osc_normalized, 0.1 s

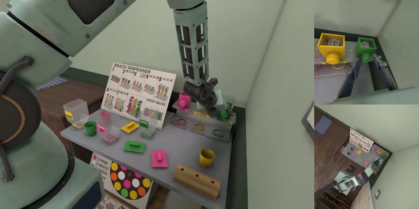R 638 -287 153, 72 -35 -60, 0 -87 50, 46. Base. Camera -32 -270 506, 80 37 -48, 45 -89 5

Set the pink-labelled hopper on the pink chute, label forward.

[-0.040, 0.005, 0.009, 0.003, 0.008, 0.000, 0.34, 0.000, 0.000, 0.000]
